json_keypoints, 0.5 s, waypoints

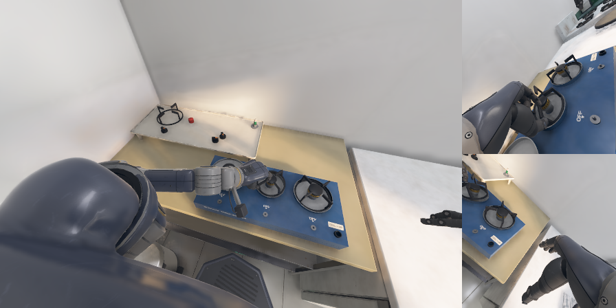R 368 -350 225, 0 0 -100, 94 34 0, 96, tips 15 -12 123, 21 106 124, 4 106 125, -13 107 122, -28 104 102. L 394 68 118, 32 -21 -92, -77 51 -38, 16, tips 15 -26 124, 16 -68 125, 6 -45 63, -10 -43 56, -22 -42 51. Base. Head 28 50. Camera 100 36 611, 57 30 -77, 47 -88 0
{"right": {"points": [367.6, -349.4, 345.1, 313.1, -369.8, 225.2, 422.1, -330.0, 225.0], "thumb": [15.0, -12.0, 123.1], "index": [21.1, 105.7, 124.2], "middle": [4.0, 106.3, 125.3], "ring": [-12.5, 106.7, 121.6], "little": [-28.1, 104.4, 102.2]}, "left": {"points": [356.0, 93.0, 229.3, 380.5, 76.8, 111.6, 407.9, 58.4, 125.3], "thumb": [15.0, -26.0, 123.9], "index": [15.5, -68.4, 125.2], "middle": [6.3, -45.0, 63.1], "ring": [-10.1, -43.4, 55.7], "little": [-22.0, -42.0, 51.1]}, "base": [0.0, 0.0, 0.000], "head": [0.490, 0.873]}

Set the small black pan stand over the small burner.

{"right": {"points": [368.4, -349.5, 344.7, 313.9, -369.9, 224.8, 422.9, -330.1, 224.6]}, "left": {"points": [386.1, 73.3, 236.8, 394.0, 68.5, 116.7, 410.8, 57.2, 120.1], "thumb": [16.3, -42.7, 119.1], "index": [17.3, -51.3, 120.4], "middle": [6.4, -44.2, 62.7], "ring": [-10.2, -43.7, 55.4], "little": [-21.6, -42.1, 51.2]}, "head": [0.487, 0.873]}
